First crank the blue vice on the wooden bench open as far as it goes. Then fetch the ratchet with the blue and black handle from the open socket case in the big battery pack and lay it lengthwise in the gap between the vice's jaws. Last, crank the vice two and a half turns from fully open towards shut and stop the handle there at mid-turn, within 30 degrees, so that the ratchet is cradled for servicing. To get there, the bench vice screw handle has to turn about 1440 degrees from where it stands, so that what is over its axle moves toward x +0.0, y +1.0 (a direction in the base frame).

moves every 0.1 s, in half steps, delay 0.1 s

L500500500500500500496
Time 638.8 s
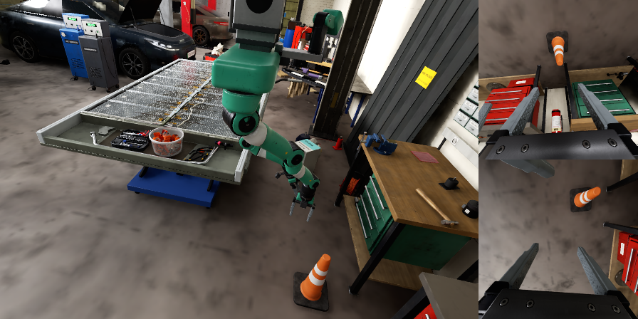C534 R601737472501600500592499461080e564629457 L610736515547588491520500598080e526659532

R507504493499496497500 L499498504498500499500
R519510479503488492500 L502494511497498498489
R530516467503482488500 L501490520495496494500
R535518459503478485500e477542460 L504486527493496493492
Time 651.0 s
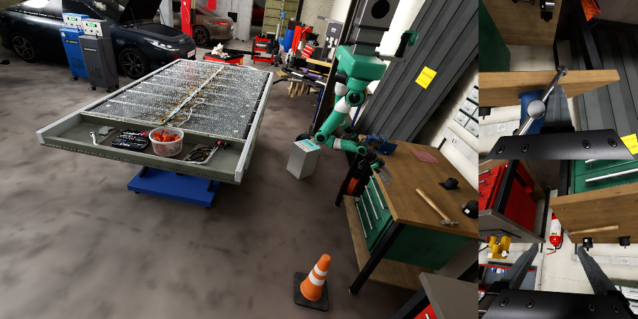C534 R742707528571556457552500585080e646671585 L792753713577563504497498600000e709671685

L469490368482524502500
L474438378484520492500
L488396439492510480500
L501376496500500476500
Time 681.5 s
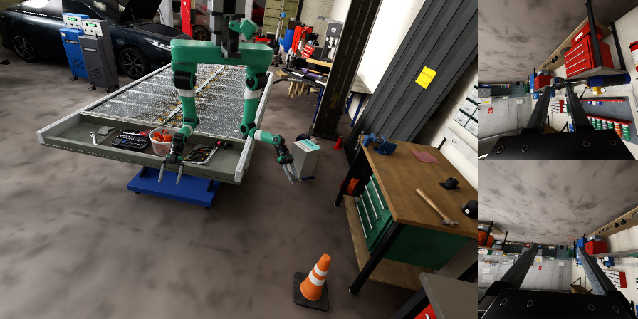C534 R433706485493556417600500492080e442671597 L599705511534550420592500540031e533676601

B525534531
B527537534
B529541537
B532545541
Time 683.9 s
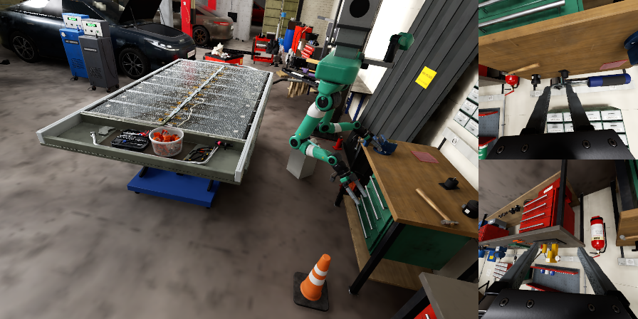C534 R689706485558556441571500570080e610671564 L778705627583550474530500595031e666676636

B533546542
B531542539
B528539536
B525535532
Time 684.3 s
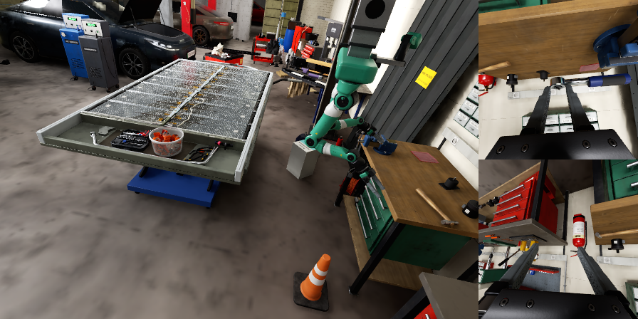C534 R720706501564556448563500578080e633671571 L792705653585550484519500598031e680676648

B522531528
B520527525
B517523521
B514518517
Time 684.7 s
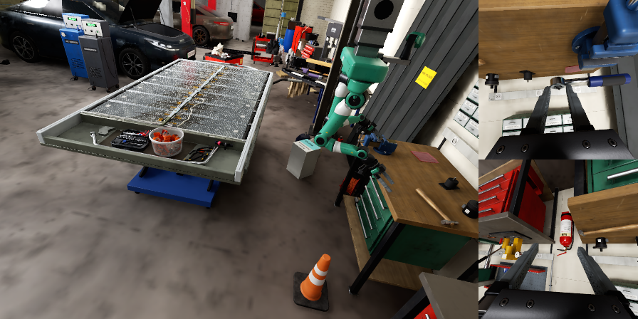C534 R739706514568556453557500582080e647671577 L800705671586550490511500599031e688676658

B510513512
B507509508
B503505504
hold
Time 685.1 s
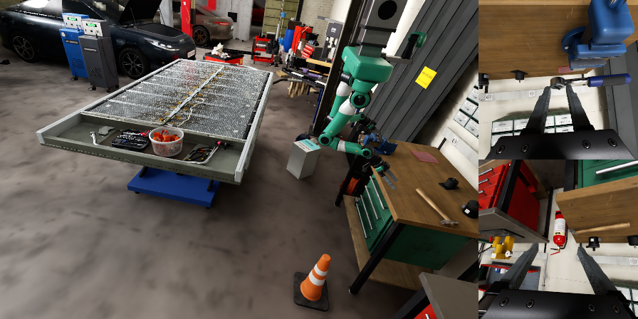C534 R746706519569556455555500584080e652671580 L802705677586550493509500600031e691676661

hold
hold
hold
hold
L519508515500504500500
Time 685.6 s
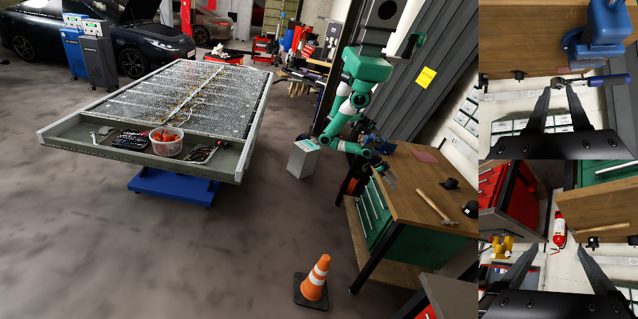C534 R746706519569556455555500584080e652671580 L802705677586550493509500600031e691676661

L537518530502510501500
L560528551501516503500
L569536559501518506500
L564550556502516511500
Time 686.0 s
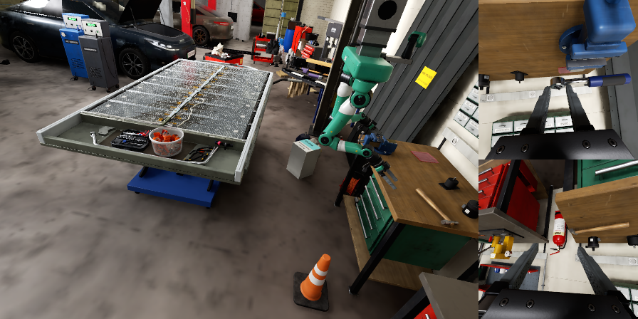C534 R746706519569556455555500584080e652671580 L808708682585550487515500599031e702675666

L553560543504512515500
L532562524505506521500
L517554511505502521500
L505544503505500521500
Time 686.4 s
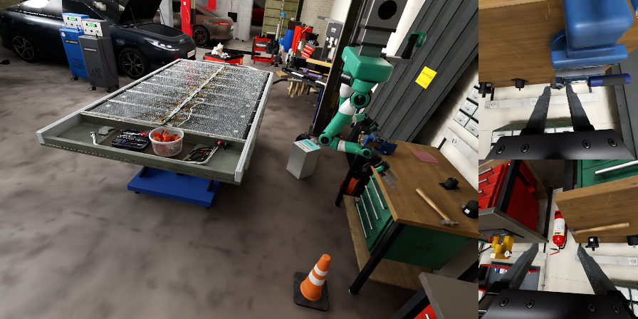C534 R746706519570556455555500584080e652671580 L817718689580558482522501598031e715673673

L502538501505500518500
L500524500504500512500
L501512498
hold
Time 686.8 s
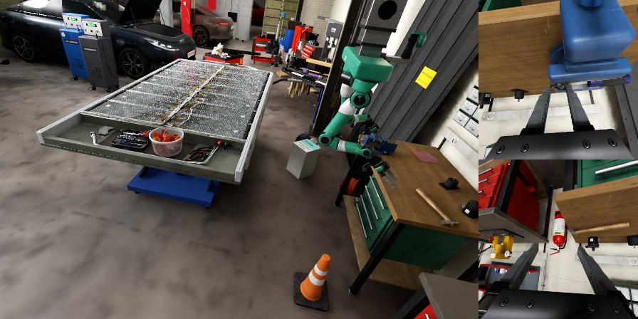C534 R746706519569556455555500584080e652671580 L817724689574565483522501598031e718672674

L500500500
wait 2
L500502500
L500506500
L502510501
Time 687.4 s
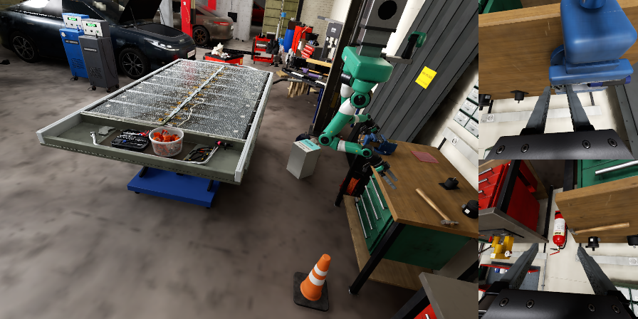C534 R746706519569556455555500584080e652671580 L817724689573566483522500598031e718672674

L502510501
hold
L500506500
L498498499
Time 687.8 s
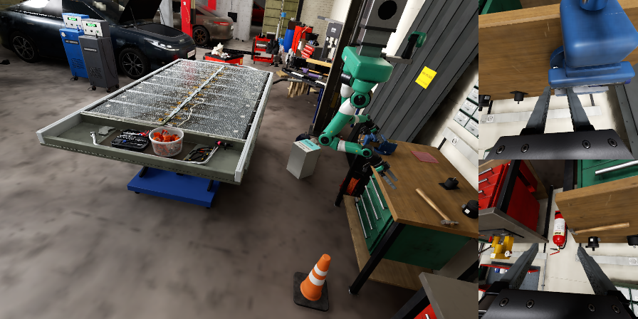C534 R746706519569556455555500584080e652671580 L817725689574566484522500598031e718672674

hold
hold
hold
hold
